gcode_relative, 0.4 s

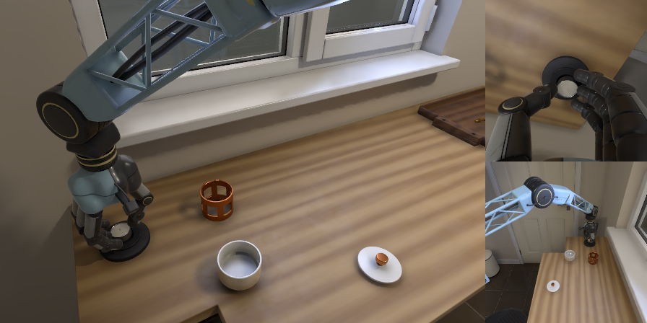R 948 -215 50, 8 -6 -100, 60 80 0, 33, tips 0 -27 176, 30 21 177, 0 30 179, -30 21 177. Base. Camera 625 139 522, 16 -78 -60, -98 -20 1

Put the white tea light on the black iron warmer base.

G91 G1 X0.0 Y-0.4 Z-11.4 A0.0 B0.0 C0.0 S18.8
